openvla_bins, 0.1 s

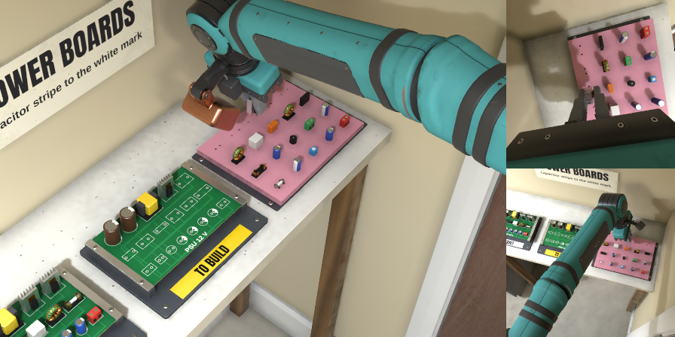R 3 -107 1242, 19 46 87, 78 47 -41, 13. Camera 873, 3 -68 -73

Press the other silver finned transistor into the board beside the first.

118 137 118 128 128 128 1
